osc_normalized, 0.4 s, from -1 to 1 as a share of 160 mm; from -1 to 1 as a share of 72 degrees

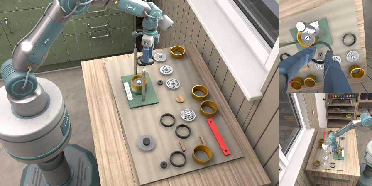R 585 250 172, -3 -5 -100, 35 93 -6, 31. Base. Camera 492 -837 1182, 3 64 -77, 100 -4 0

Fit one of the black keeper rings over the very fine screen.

[-0.214, -0.362, -0.152, -0.020, 0.007, -0.055, 0.18, 0.000, 0.000, 0.000]
